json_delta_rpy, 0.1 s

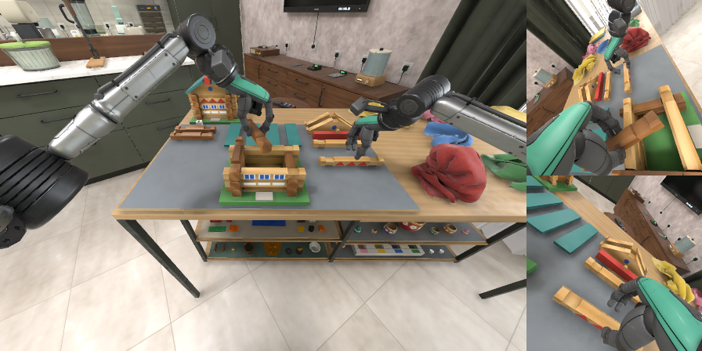R 642 -281 67, 0 1 -100, 100 -1 0, 31, tips 15 24 124, 24 70 126, 6 70 125, -10 40 66, -21 39 60. L 618 18 150, -1 0 -100, -39 92 1, 19, tips 15 -29 124, 24 -63 126, 7 -63 125, -10 -42 56, -22 -42 51. Base. Head 0 29. Camera 198 0 377, 73 0 -68, 0 -100 0

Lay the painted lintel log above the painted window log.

{"right": {"grip": 0.33}, "left": {"position": {"x": -9.6, "y": -18.6, "z": -0.8}, "rotation": {"roll": 0.0, "pitch": -0.2, "yaw": -4.1}, "grip": 0.04}}
